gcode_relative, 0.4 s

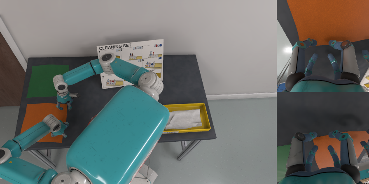R 468 -63 842, -9 15 -98, 20 97 13, 45, tips 0 -29 123, 29 0 123, 0 29 123, -29 0 123. L 380 71 839, 10 -14 -99, 97 -20 12, 45, tips 0 29 123, 29 0 123, 0 -29 123, -30 0 123. Base. Camera -169 248 2167, 22 -44 -87, -82 -57 8

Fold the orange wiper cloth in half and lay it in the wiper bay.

T1 G91 G1 X0.6 Y4.0 Z-2.4 A0.0 B0.0 C0.8 S44.5
T2 G91 G1 X-0.8 Y2.6 Z-2.0 A0.0 B0.0 C-0.3 S44.5
M100 (base) 0.0 0.1 -0.1
